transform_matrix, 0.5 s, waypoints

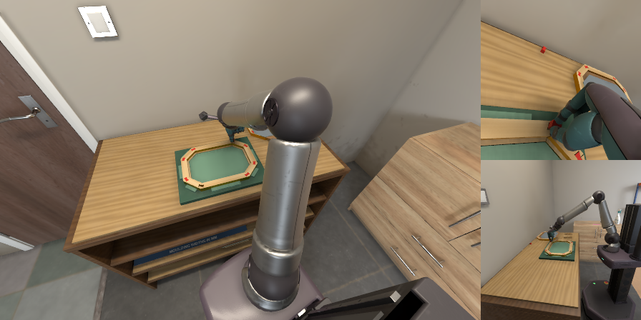R 585 -170 68, 3 -1 -100, 78 -63 3, 0, tips 16 37 125, 16 54 126, 6 45 63, -10 43 56, -22 42 51. Base. Camera 11 114 602, 59 -34 -73, -49 -87 0
matrix: 0.629 0.777 0.031 0.585 0.778 -0.628 -0.013 -0.170 0.010 0.033 -0.999 0.068; gripper: 0.000; thumb: 0.016 0.037 0.125; index: 0.016 0.054 0.126; middle: 0.006 0.045 0.063; ring: -0.010 0.043 0.056; little: -0.022 0.042 0.051
base: 0.000 0.000 0.000

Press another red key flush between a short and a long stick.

matrix: 0.634 0.773 0.030 0.585 0.773 -0.634 -0.013 -0.169 0.009 0.032 -0.999 0.065; thumb: 0.019 0.053 0.119; index: 0.019 0.038 0.120
